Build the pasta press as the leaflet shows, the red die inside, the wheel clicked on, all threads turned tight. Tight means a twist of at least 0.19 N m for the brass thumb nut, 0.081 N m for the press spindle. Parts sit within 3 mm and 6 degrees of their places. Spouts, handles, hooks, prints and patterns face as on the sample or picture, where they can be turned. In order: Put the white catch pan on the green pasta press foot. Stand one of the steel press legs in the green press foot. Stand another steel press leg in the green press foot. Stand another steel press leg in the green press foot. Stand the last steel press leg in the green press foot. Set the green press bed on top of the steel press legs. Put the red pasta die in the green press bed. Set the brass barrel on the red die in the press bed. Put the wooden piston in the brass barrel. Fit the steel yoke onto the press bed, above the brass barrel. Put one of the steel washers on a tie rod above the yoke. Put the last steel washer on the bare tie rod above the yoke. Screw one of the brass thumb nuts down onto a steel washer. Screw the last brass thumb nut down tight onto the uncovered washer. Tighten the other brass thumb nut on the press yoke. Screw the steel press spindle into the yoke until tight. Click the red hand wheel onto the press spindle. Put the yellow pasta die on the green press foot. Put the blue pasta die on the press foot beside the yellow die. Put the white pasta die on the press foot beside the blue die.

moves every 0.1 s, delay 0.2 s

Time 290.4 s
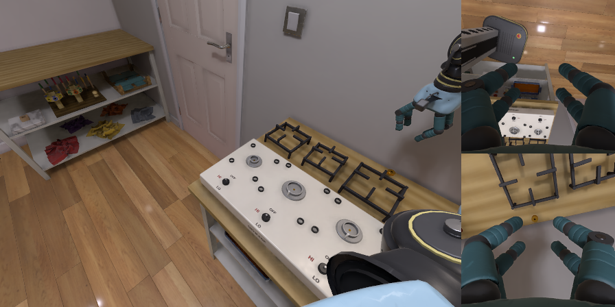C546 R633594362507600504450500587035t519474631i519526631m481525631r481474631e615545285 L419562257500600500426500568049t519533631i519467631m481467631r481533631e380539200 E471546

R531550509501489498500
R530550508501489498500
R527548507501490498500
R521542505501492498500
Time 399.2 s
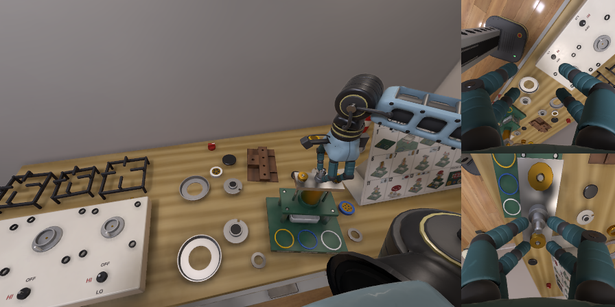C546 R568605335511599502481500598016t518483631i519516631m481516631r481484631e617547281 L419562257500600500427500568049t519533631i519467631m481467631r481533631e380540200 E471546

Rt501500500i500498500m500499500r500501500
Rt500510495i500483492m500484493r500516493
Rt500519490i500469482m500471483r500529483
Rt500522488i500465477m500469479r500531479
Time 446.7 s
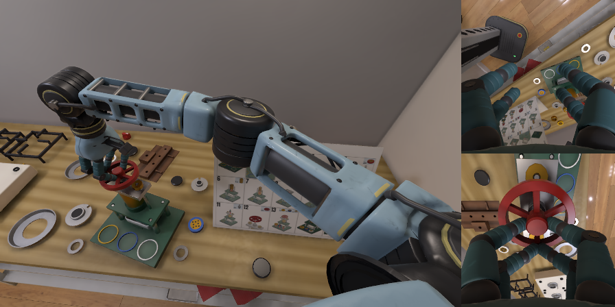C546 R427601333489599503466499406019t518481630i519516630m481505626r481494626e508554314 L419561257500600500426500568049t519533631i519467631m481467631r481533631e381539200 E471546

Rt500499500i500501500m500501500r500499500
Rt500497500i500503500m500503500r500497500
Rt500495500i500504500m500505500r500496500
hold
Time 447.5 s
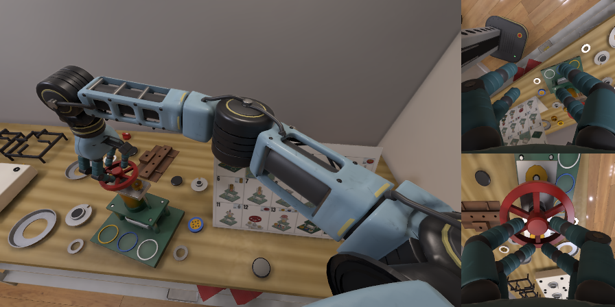C546 R427600334489599503466499406030t518476630i519523631m481515628r481485628e507554314 L419561257500600500426500568049t519533631i519467631m481467631r481533631e381539200 E471546

Rm500506502r500494502
Ri500501500m500506501r500494502
Rm500505501r500494502
Rm500505501r500493502
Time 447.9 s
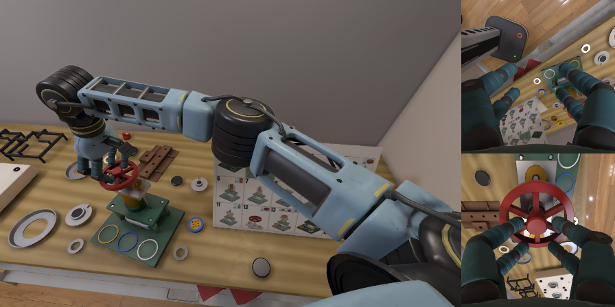C546 R427600334489599503466499406033t519476631i519525631m481522630r481479630e507554314 L419561257500600500426500568049t519533631i519467631m481467631r481533631e381539200 E471546

hold
Rr500492501
Rm500503501
Rr500492501
Rr500492502
Rm500502501
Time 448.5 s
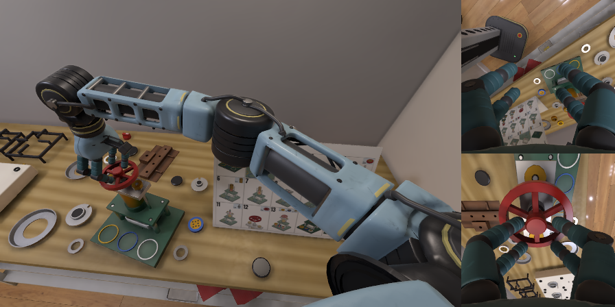C546 R426600334489599503466499406033t519476631i519525631m481525631r481477630e507554314 L419561257500600500426500568049t519533631i519467631m481467631r481533631e381539201 E471546

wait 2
Rm500501500 E508500
E531500
E565500
Rr500495501 E598500
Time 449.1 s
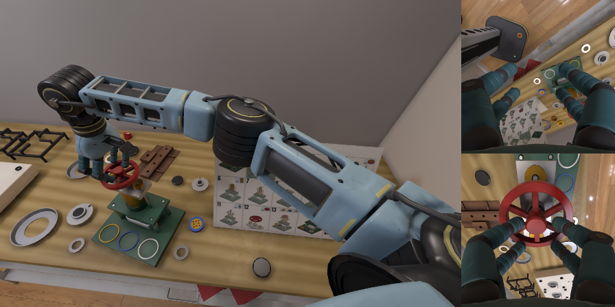C546 R430600336489599503463499407033t519476631i519525631m481525631r481475631e510554314 L420561260500600500429500570049t519533631i519467631m481467631r481533631e380539205 E473546

E621500
E628500
Rm500501500 E617500
Rm500499500 E590500
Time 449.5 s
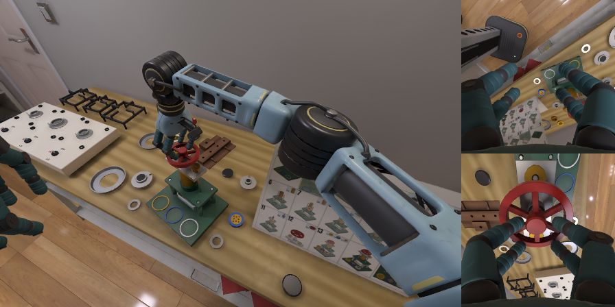C546 R483600356492599508426499433033t519476631i519525631m481525631r481475631e545554302 L441561292500600500466500594049t519533631i519467631m481467631r481533631e381539260 E499546

hold
hold
Rr500496501
hold
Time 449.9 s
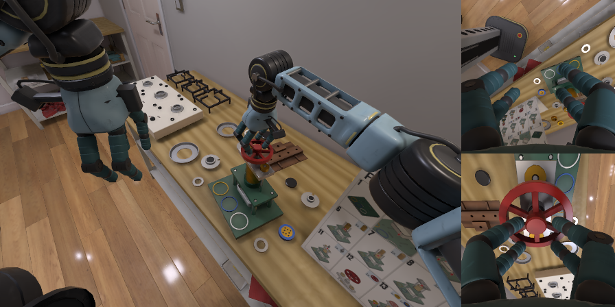C546 R522600356494599510409499458033t519476631i519525631m481525631r481475631e565554286 L462561308500600500496500600049t519533631i519467631m481467631r481533631e395539295 E517546

hold
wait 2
R503486497 L494508505500496500500t500507500i500494500m500493500r500507500
R506471493499499500500t500494500i500506501m500505500r500491501 L486518511500492500500
R513460479499497500500t500491500i500508500m500508500r500491500 L479525516500487500500r500505500
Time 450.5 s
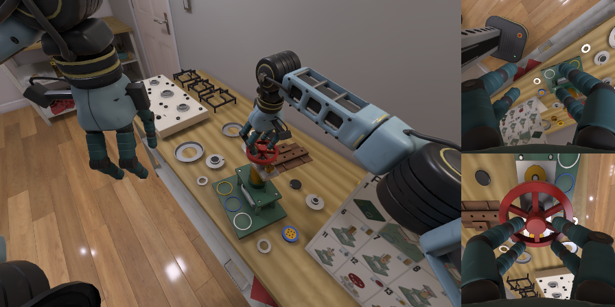C546 R523599356495599510409499459033t519476631i519525631m481525631r481474631e565553285 L463562308500600500496500600052t519534631i519466631m481466631r481534631e395540296 E517546

R521460464498494499500r500495499 L476527516500483500500i500497500m500498500
R530467451498492499500r500499499 L476527516501480501500
R536473446498491499500t500499500i500502500 L478528516501479501500
R538479444498491499500e557492477 L478528517501479501500
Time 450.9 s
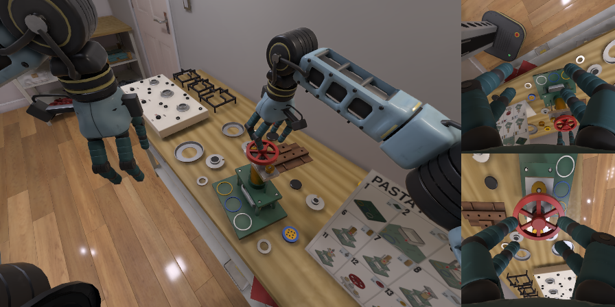C546 R529586346495599509411499454048t519467631i519532631m481532631r481466631e578549282 L455571314501600499478501598062t519539631i519461631m481461631r481539631e390545289 E517546

R538481444497491498500e552483473 L477528518500479500500
R536482443497490498500e549481469 L475529519501480501500
R536482442496490498500e545479465 L475529518501482501500
R536482442496491498500e542482462 L482520512501488501500
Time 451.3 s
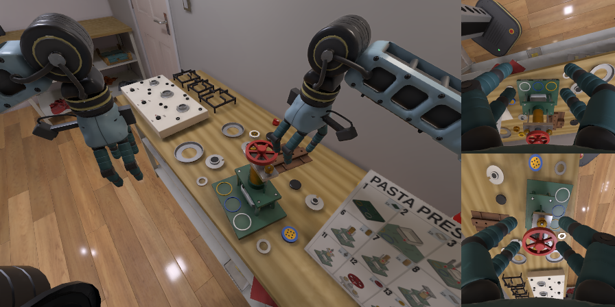C546 R541579328496600507417500445049t519467631i519533631m481532631r481467631e597546273 L446581321501600499455501589062t519539631i519461631m481461631r481539631e385550282 E517546

R537482443497491498500e539481458 L491510506
R537482443497491499500e536486456
R537482443497491499500
R537482442497491498500
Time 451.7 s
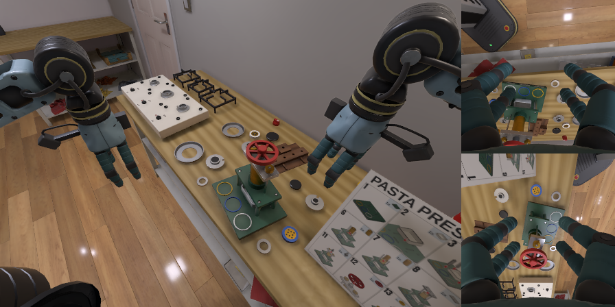C546 R553573308497600505423501436049t519467631i519533631m481532631r481467631e611539258 L442587325500600499446501584062t519539631i519461631m481461631r481539631e384551280 E517546

R537482443497491498500e526494450
R536482443497491498500e523495447
R536481443497491498500
R535482445497491498500
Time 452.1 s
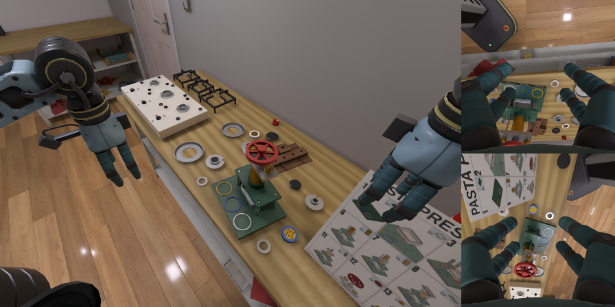C546 R565567289498600503430501428049t519467631i519533631m481532631r481467631e621538241 L442587325500600500446500584062t519539631i519461631m481461631r481539631e383552280 E517546

R532484450497492498500
R522489465
hold
hold
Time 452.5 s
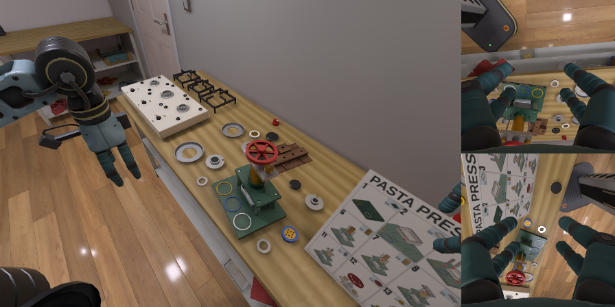C546 R576562273500600501437501422049t519467631i519533631m481532631r481467631e626540225 L442587325500600500446500584062t519539631i519461631m481461631r481539631e383552280 E517546

hold
hold
hold
hold
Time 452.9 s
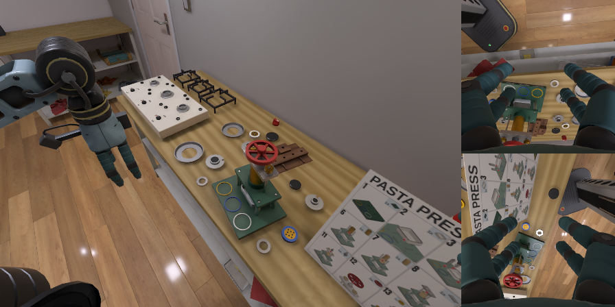C546 R577561271500600500437500422049t519467631i519533631m481532631r481467631e626540224 L442587325500600500446500584062t519539631i519461631m481461631r481539631e384551280 E517546

L501499497
L501498497
R500500499
L501499498
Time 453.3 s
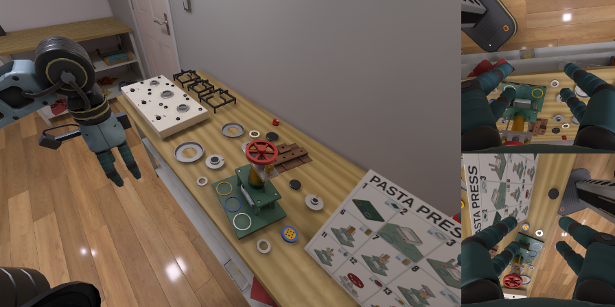C546 R577561271500600500437500422049t519467631i519533631m481532631r481467631e626540224 L442587325500600500446500584062t519539631i519461631m481461631r481539631e383551280 E517546

hold
hold
hold
B500499499
B500500495
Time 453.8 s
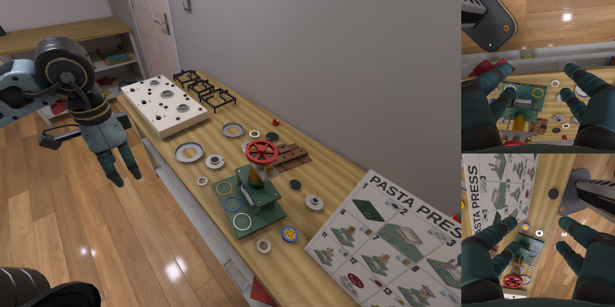C546 R577561271500600500437500422049t519467631i519533631m481532631r481467631e626540224 L442586325500600500446500584062t519539631i519461631m481461631r481539631e383551280 E517546

B500502489
B499503481
B499504474
B500505467
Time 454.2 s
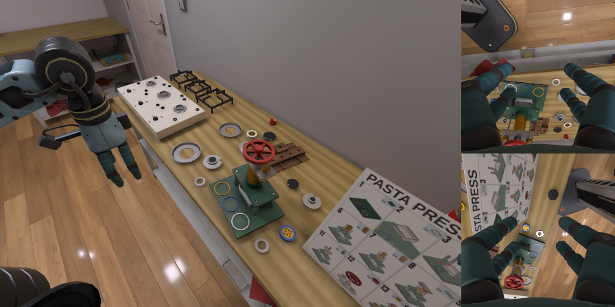C546 R577561271500600500437500422049t519467631i519533631m481532631r481467631e626540224 L442586325500600500446500584062t519539631i519461631m481461631r481539631e383551280 E517546

B500506460
B500507454
B499508448
B499509443
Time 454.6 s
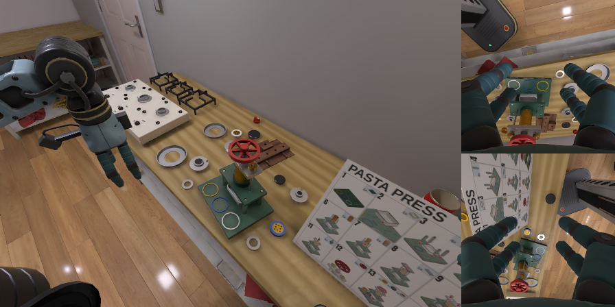C546 R577561271500600500437500422049t519467631i519533631m481532631r481467631e626540224 L442587325500600500446500584062t519539631i519461631m481461631r481539631e384551280 E517546

B499510437
B500510433
B500511428
B500512424
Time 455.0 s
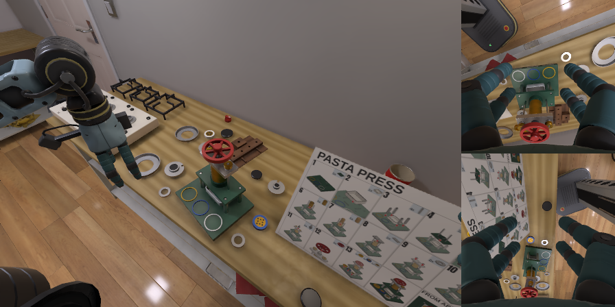C546 R577561271500600500437500422049t519467631i519533631m481532631r481467631e626540224 L442586325500600500446500584062t519539631i519461631m481461631r481539631e384551280 E517546

B500512421
B500512418
B499513416
B499513414
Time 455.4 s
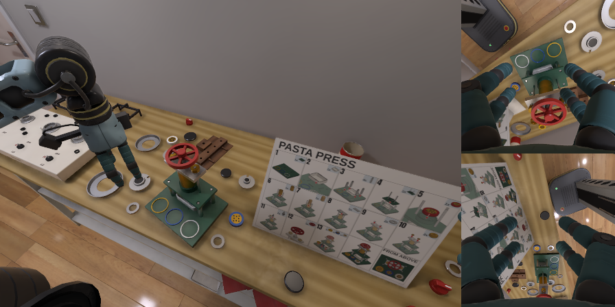C546 R577561271500600500437500422049t519467631i519533631m481532631r481467631e626540224 L442587325500600500446500584062t519539631i519461631m481461631r481539631e384551280 E517546

B500513413
B500514413
B500514413
B500513414
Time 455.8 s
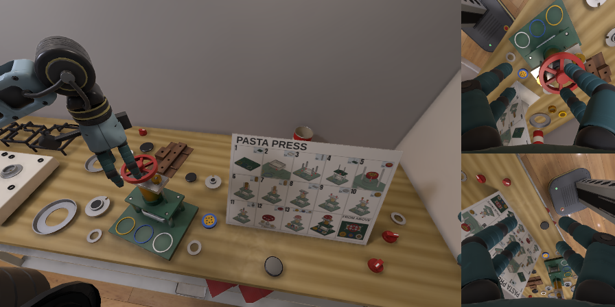C546 R577561271500600500437500422049t519467631i519533631m481532631r481467631e626540224 L442586325500600500446500584062t519539631i519461631m481461631r481539631e383551281 E517546

B500513415
B499513417
B499512419
B500512422
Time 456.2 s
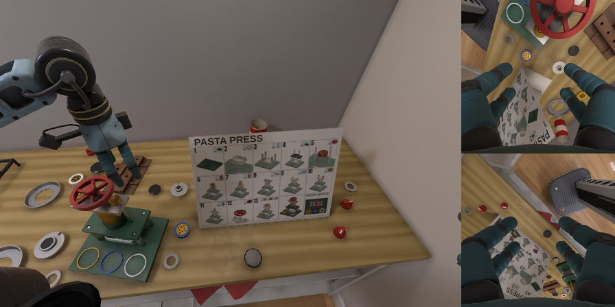C546 R577561271500600500437500422049t519467631i519533631m481532631r481467631e626540224 L442587325500600500446500584062t519539631i519461631m481461631r481539631e383551280 E517546

B500511426
B500511430
B499510434
B499510439
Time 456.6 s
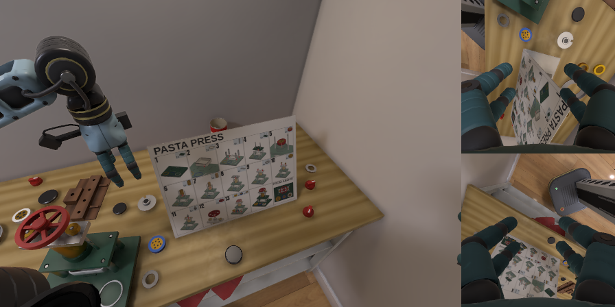C546 R577561271500600500437500422049t519467631i519533631m481532631r481467631e626540224 L442587325500600500446500584062t519539631i519461631m481461631r481539631e384551280 E517546

B500508445
B500507451
B500506457
B499506463
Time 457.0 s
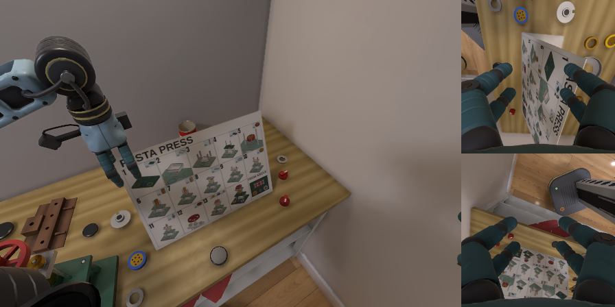C546 R577561271500600500437500422049t519467631i519533631m481532631r481467631e626540224 L442586325500600500446500584062t519539631i519461631m481461631r481539631e384551281 E517546

B500505470
B500504477
B500502484
B499501491
